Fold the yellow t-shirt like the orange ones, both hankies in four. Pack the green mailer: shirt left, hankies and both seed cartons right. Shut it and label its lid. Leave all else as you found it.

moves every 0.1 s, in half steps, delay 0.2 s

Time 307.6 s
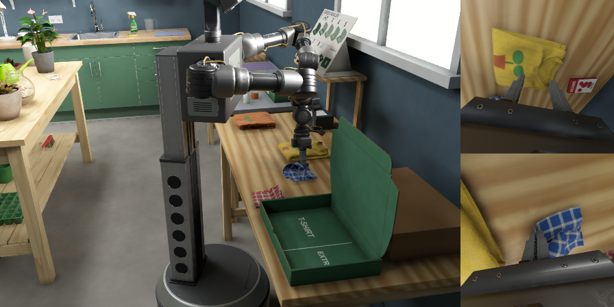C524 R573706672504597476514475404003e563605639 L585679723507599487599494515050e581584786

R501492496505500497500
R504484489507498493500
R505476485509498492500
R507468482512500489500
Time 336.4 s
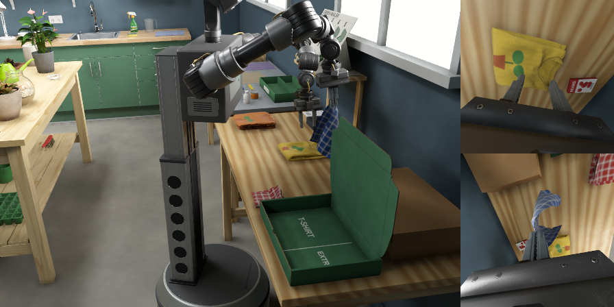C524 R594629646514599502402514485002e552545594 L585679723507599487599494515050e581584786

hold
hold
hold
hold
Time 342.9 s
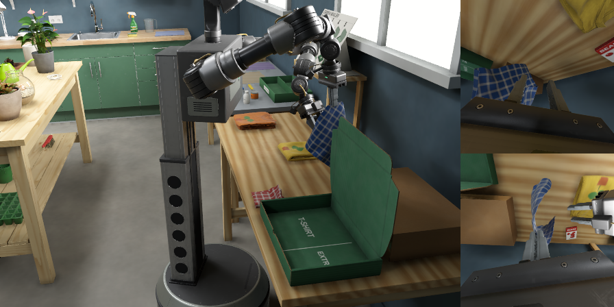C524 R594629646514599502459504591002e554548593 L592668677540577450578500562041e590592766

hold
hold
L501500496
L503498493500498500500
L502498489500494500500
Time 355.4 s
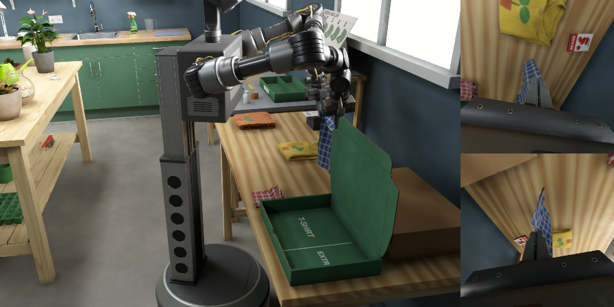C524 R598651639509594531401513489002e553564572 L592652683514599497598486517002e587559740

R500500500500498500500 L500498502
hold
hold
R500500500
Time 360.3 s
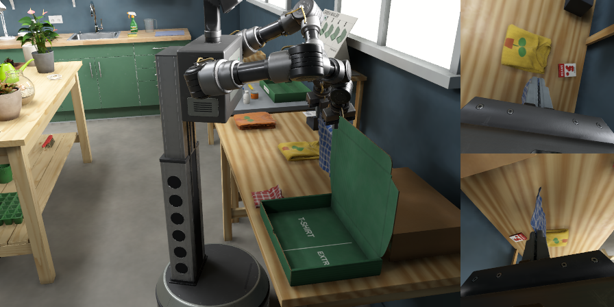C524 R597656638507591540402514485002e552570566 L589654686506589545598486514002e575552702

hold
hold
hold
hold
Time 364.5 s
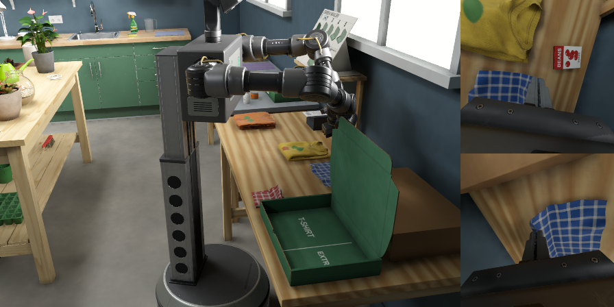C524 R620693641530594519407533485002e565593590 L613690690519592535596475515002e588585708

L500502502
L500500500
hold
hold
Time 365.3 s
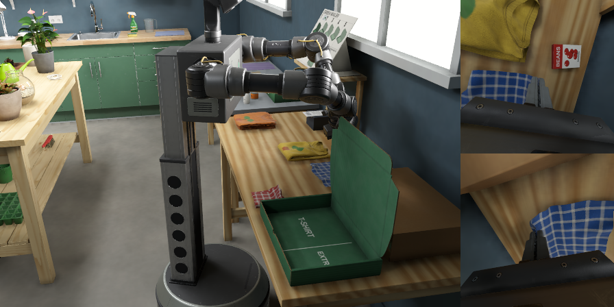C524 R621694641531593519407534485002e565594590 L614691690520592534595474515002e588586710

R483502495496486499500 L476502495496498493500
R481504496494482499500e498506488 L472502493494496491500
R478506494494482499500e497510484 L470504494494496491500
R476506495494482499500e497508486 L470506494494496491500
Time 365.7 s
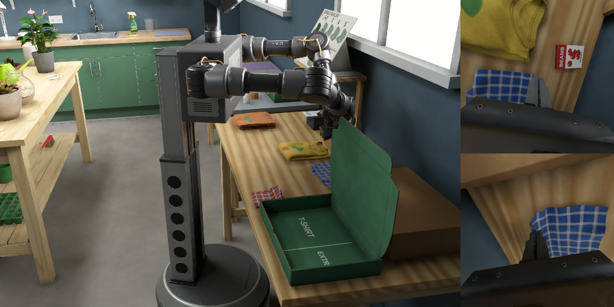C524 R618694641531593519409534478002e565593589 L610692689523592532594470516002e588586710

R479508496493482497500 L470508494494496491500
R481506496493482497500 L472508493494496491500
R479510496494482499500 L472512493494496491500
R479510496494482499500 L472512493494496491500
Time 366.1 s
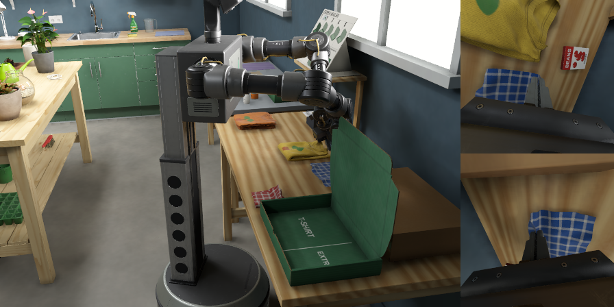C524 R614696640529594518414534463002e564595586 L604693688529591528591464521002e588587710

R481512496494484499500 L474512493494496491500
R481510496496484499500e496506489 L474512493494496491500
R481512496496482499500e495512485 L474514495494496491500
R481514496494482499500e496514489 L474516495494496491500
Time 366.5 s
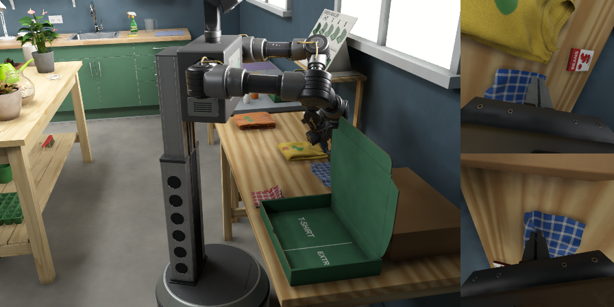C524 R610698639528595517419533451002e563595584 L598696686534590525588459526002e588590707

R481516496494484499500 L474520495494496491500
R485514497494484499500 L478518494496496491500
R483520495494484499500 L478522494496496491500
R483518497495484497500e496518491 L478520494494498491500
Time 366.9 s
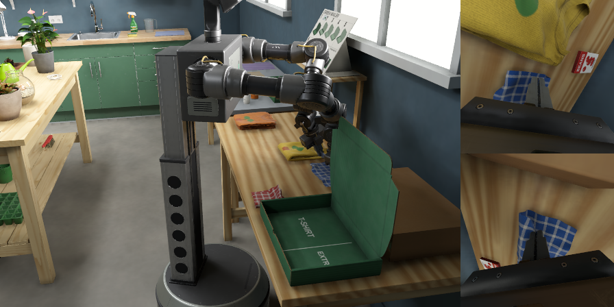C524 R606701638526595517426531440002e563597583 L593699685540589523584455530002e586594703

R485514497496486499500e496520491 L481518496494498493500
R489512496496488499500e496518493 L485514495497498495500
R491510498496492499500 L489510498497498496500
R494508499498494498500 L492508500497498496500
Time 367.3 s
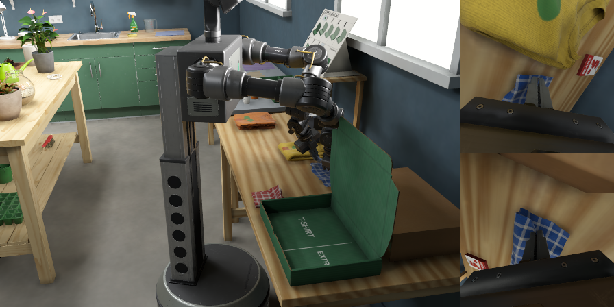C524 R603704637526595517433530432002e562600582 L589703684544587521581452533002e585598701

hold
hold
R500500500
hold
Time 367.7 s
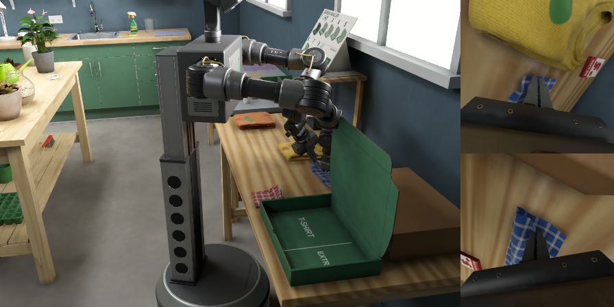C524 R602706637525595516436529429002e562601582 L588704684546587520579450535002e584600699

L500500500
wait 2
R500500500498500502510 L500500500500500502506
R500500500499500504506 L500500500499500504500
R500500500499500504506 L500498502497500505511
R498500500499500504500 L500498502497500505500
R498500498497500505512 L500498502497500507506
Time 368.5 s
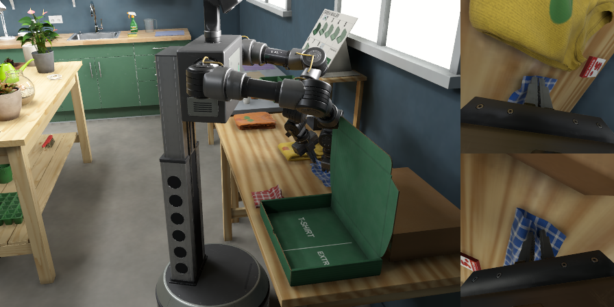C524 R602706637524596515435527429006e562601583 L588705683544588519580452535012e585600701

R498500498497500505500 L498500500497500507500
R495500497497500505504 L494498501497500507503
R490500492497500505500 L490498502497500507500
R488500490497500507500 L490496502498500509503
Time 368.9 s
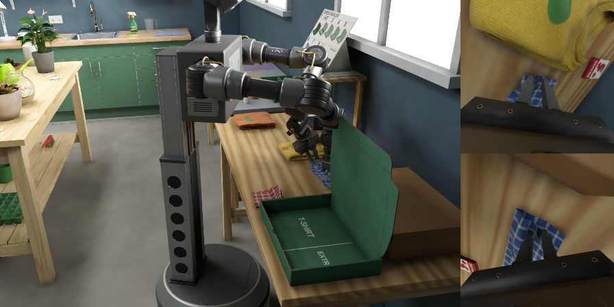C524 R601706637521597514435524428018e563601584 L588704684541590518582455536019e586599703

R488500490497502507500 L490498502497500507500
R493500493499502504504 L493498504497500505500
R495500495498500502500 L495498503497500505500
L496498501
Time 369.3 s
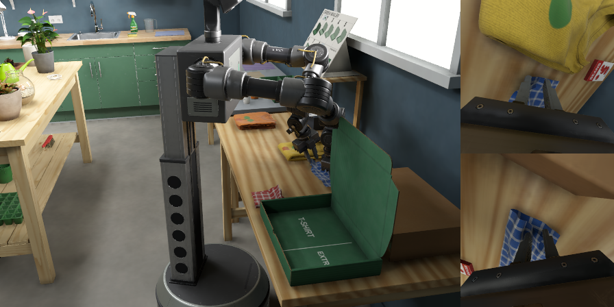C524 R599706635517598512433520428026e563600584 L586704684536592516584461537025e588598707

R498498498
hold
hold
hold
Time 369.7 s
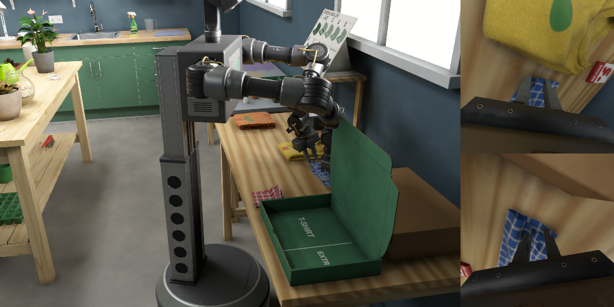C524 R599706634516598511433519428026e563600584 L585704684534593515585463537025e588597708

R498502498498500502500 L498500500500500502500e502494500
R495502497 L494500501499500504500e498494500
R493500495498500502500 L490500500497500505500
R490500492499500504500 L486500501497500507503
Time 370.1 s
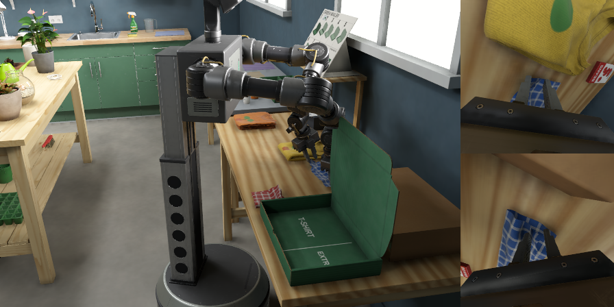C524 R598706634515598511433518428026e563600584 L584704684533593515586464537025e588596708

R488500490497500507500 L482500502496500509500
R485502489497500507500 L478502500496500511500
R485502489495500507500 L478502500496500511500
R485502489495500507500 L478500502496500511500
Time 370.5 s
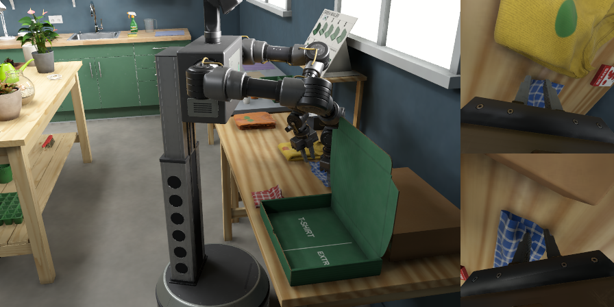C524 R596706632511599509432515428026e563600583 L581704684528595512587470538028e589596711

R486500491497500505500 L480500500496500509500
R488500490497500505500 L482502500495500507500e507512523
R490502492 L488502500497500507500e505520525
R495502497498500502500 L492500502499500504500e504518522
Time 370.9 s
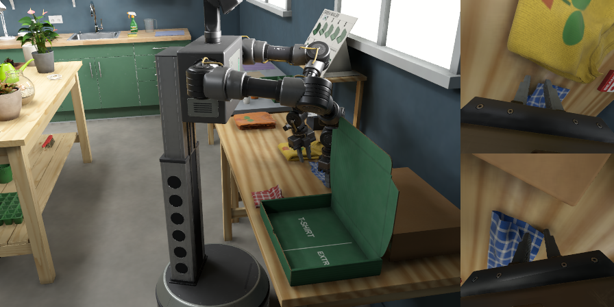C524 R593707630507600507432510427026e563599583 L577704685521597509589477539028e590597715

R496502499 L496500501498500502500
L498500500
hold
hold
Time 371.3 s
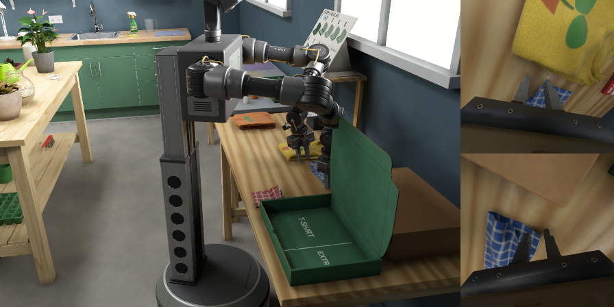C524 R592707629506600506432509427026e563599584 L576704685519598508590479539028e591600718

hold
R500492500500498500500 L498492502
R498484500500494500500 L499484504
R494474499500490500500 L497474507
R492466500498484500500 L494466511
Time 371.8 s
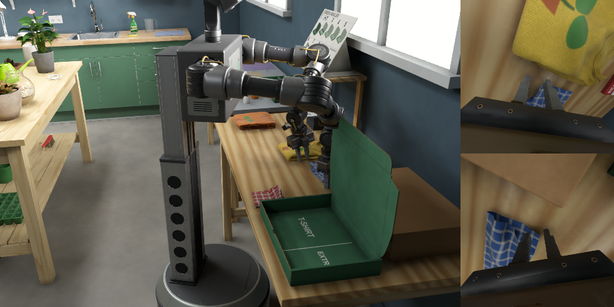C524 R592707629506600506432509427026e563599583 L575704685519598508590479539028e591599718

R490458502498480502500 L493458516
R491454508498476500505 L492454522
R493460514498474500500 L493456528500508502500
R496470519496470499509 L494462532501516504500
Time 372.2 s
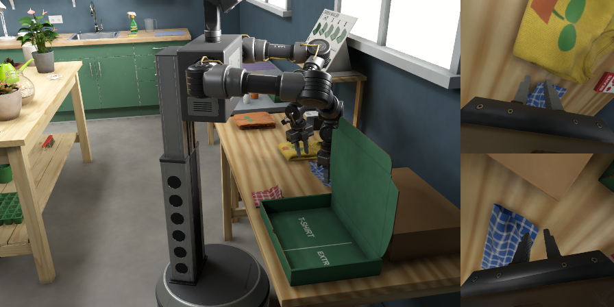C524 R591700629505600506440508420026e563593582 L575697687519598508590479539028e592594720

R498480523495470497500e506472529 L495470538501522506500
R501484526495468497504 L499472543501524506500e505470554
R500486531495468497500 L497476546501524506500e503470556
R502484532497470496504 L497474544501524506500
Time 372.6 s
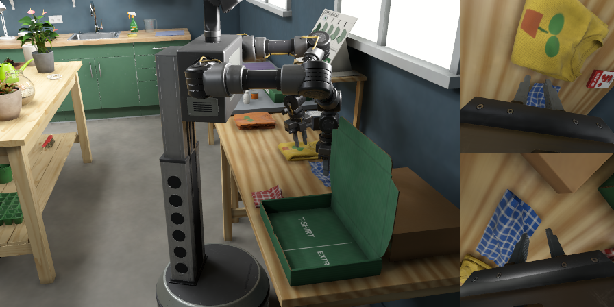C524 R590693633506600504460506408039e564585588 L573688695517598506594482528028e593586731

R498490531497470496500 L493478546501524506500
R502486532495468497504 L497474546501524506500
R500488533495468497500 L495478546501524506500
R500486533495468497504 L497476546501524506500
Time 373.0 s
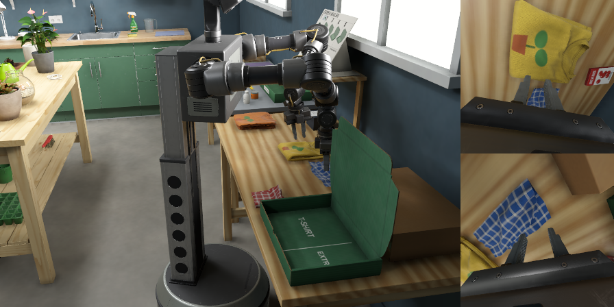C524 R590690639507600503479505402043e565583593 L573684703515599504598485513028e593582740

R500486531497470496500 L495476546501524506500
R502488530497470496500 L497476544501524504500
R502490528497472496500 L495478538501522504500
R501492524497478496504 L497482533501518504500
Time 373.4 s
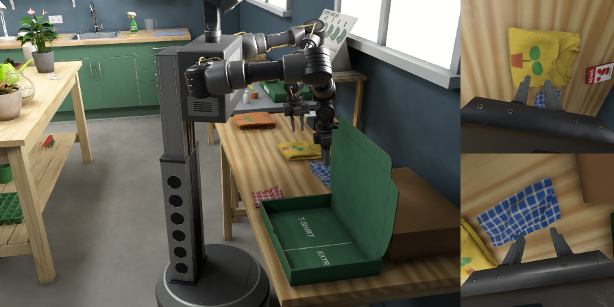C524 R590687646509600502505502400051e566579601 L572678714511599502599489493028e590577758

R500492518498484498500 L499486525501512504500
R500494512498488500500 L499490516500510502500
R501498504500494500500 L500496508
hold
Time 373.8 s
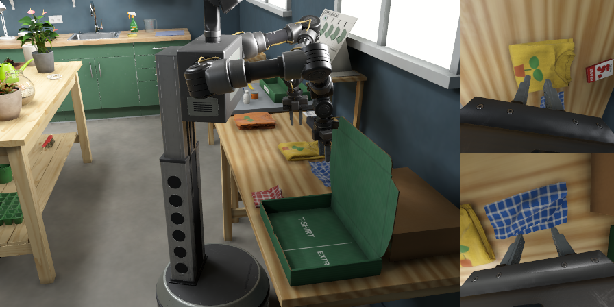C524 R590686651510599501520499402055e566578606 L571675720509600501598492482028e588575766

hold
hold
hold
R500502502
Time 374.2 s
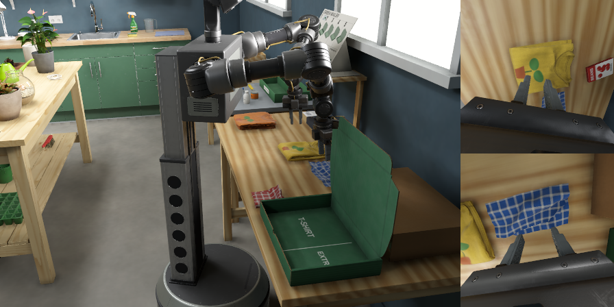C524 R591686651510599502521499402055e566578605 L571674721509600501598492480028e588575767

R503504504
R505508505500500502500
R507512507
R510516508499500504500
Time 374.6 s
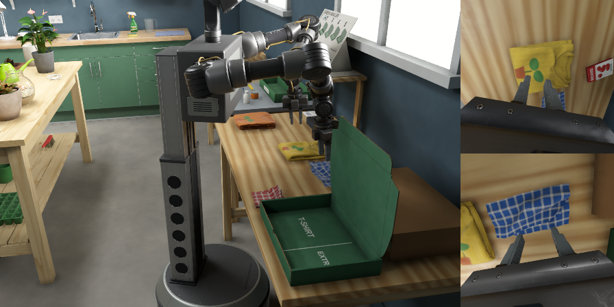C524 R591686652510599502521499402055e566579606 L571674721509600501598492480028e588575767

R510518510
R513522512499500504500
R515524511499498504500
R516526511499500506500e504540518
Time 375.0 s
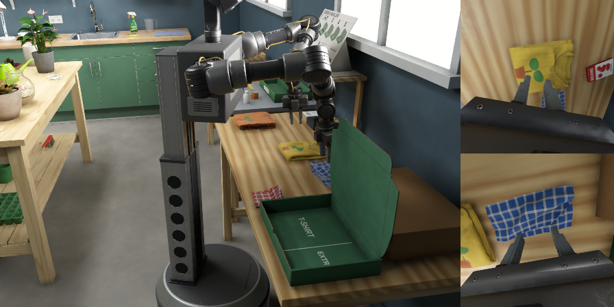C524 R593690654507600501521499402055e567582610 L571674721509600501598492480028e588575767

R515526513499500506500e503544516
R515526513
R515526511499500504500
R513528512499500504500e500544520
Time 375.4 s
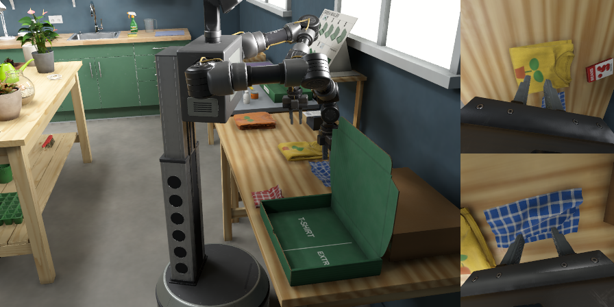C524 R596695656503600501522500402055e567590614 L571674721509600501598492480028e588575767

R512528510e500550512
R507532505500500502500e500548508
R505532503e498538509
R503528504 L500498498
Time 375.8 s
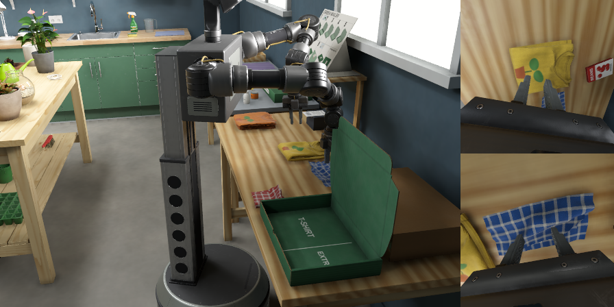C524 R599701658500600500522500402055e567599617 L571675721509600501598492480028e588575767

R503526504
R502522502
R500518500
R500512500
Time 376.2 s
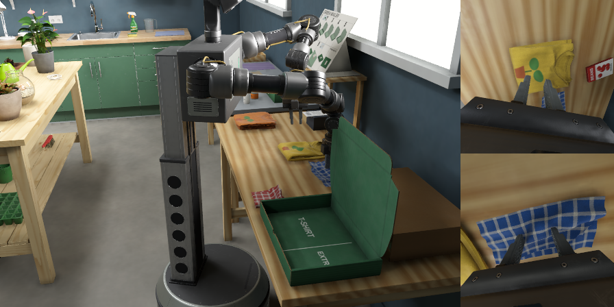C524 R600706659500600500522500402055e567603619 L571674720509600501598492480028e588575767

R500510500
hold
hold
hold
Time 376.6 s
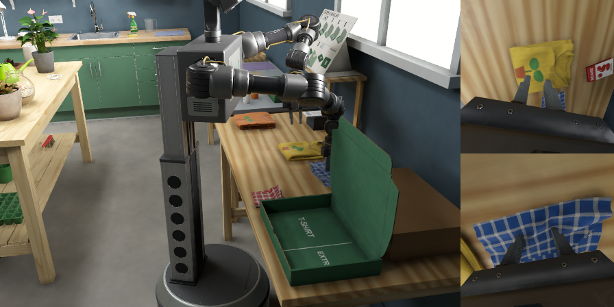C524 R600709659500600500522500402055e566606620 L571674720509600501598491480028e588575767

R500506500500500500492
hold
hold
hold
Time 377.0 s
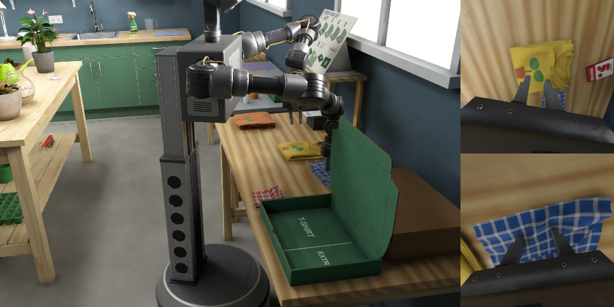C524 R600709659500600500522500402055e566605620 L571674720509600501598492480028e588575767

R500506498500500500495
hold
R500506498500500500494
hold
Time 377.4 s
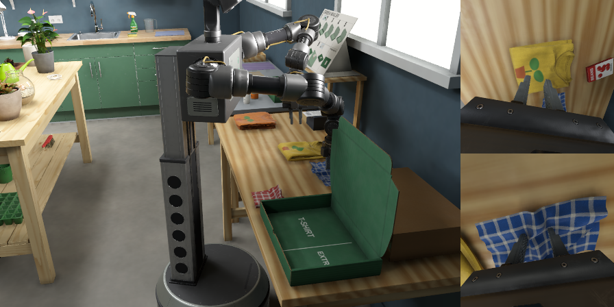C524 R600709659500600500522500402043e566605620 L571674720509600501598492480028e588575767

R500506500500500500494
hold
R498506500500500500495
hold
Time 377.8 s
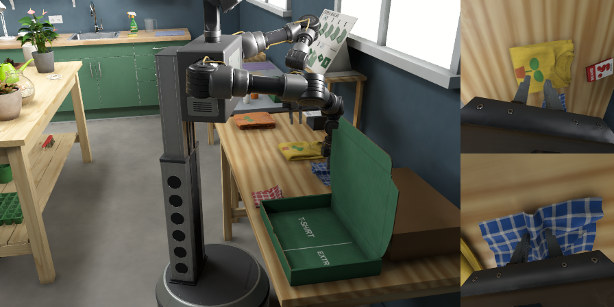C524 R600709659500600500522500402031e566605620 L571674720509600501598492480028e588575767

hold
hold
R500506498500500502493
hold
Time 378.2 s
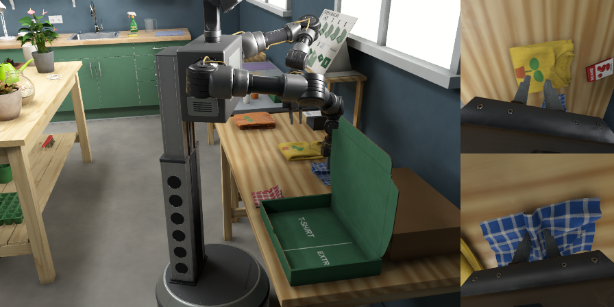C524 R600709659501600500521500402027e567605620 L571674720509600501598492480028e588575767

hold
hold
R498506498500500500495
hold
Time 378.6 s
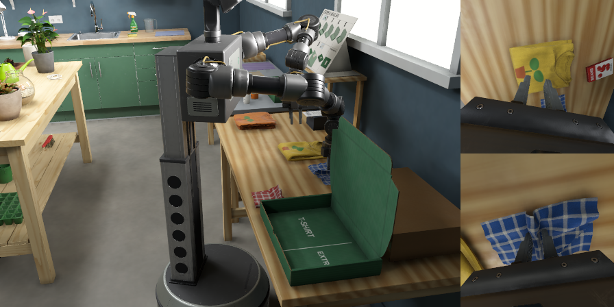C524 R600709659500600500521500402020e566606620 L571674720509600501598492480028e588575767

hold
hold
R500506498500500500494
hold
hold
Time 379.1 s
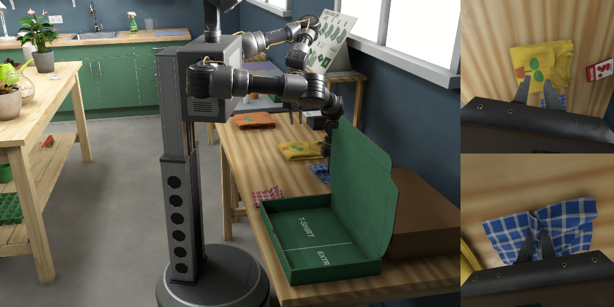C524 R600709659500600500521500402012e566605619 L571674720509600501598492480028e588575767

hold
R500508498500500500494
R500508498500500500494
hold
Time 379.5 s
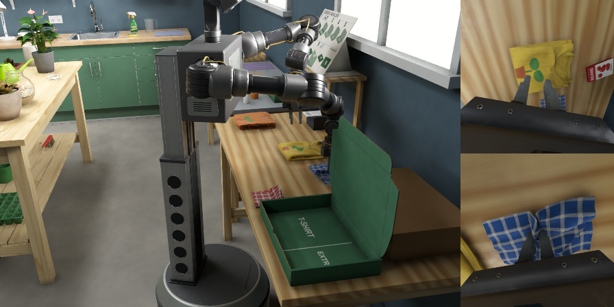C524 R600709659500600500521500402010e567605619 L571674720509600501598491480028e588575767

hold
R498508498500500502495
hold
hold
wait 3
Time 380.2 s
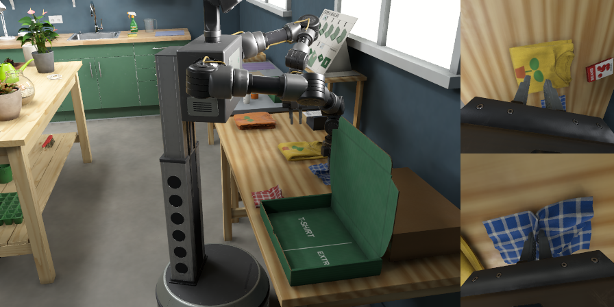C524 R600708659501600500521500402004e567605619 L571674720509600501598491480028e588575767

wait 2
R498504500
R498502500
R500498500
R500492500
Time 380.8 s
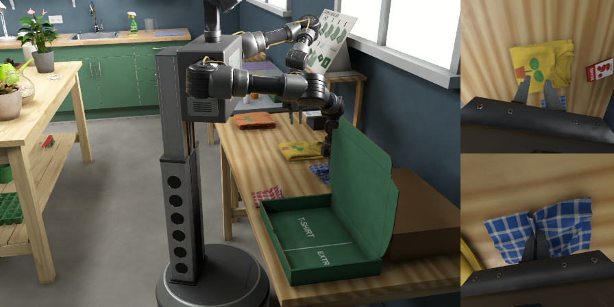C524 R600709659500600500521500402003e567605619 L571674720509600501598492480028e588575767

R500486500
R498482500
R500482500
R500482500
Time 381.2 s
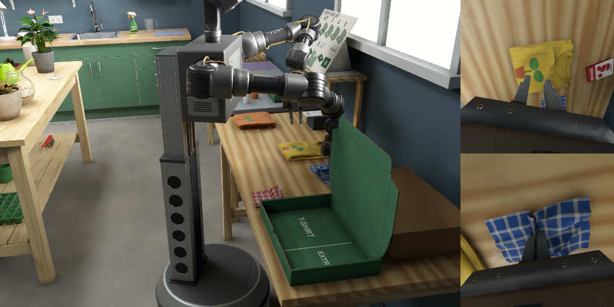C524 R600707659500600500521500402003e567604619 L571674720509600501598492480028e588575767

R500484500
R500486498
R500490498
R498494500
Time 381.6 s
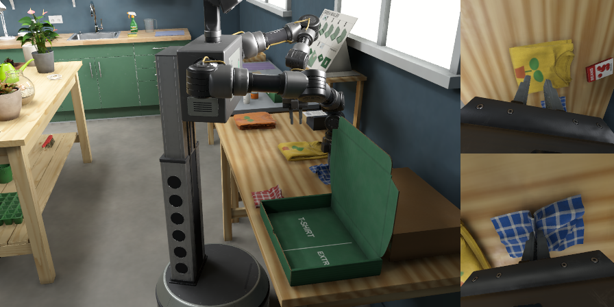C524 R600703659500600500521500402003e567601618 L571674720509600501598492480028e588575767

hold
R500498500
hold
R500500500
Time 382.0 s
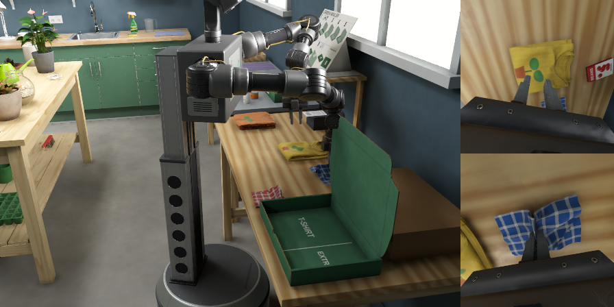C524 R600702659500600500521500402003e567601618 L571674720509600501598492480028e588575767

hold
R498498500
R500492500
R500486500
R500480500
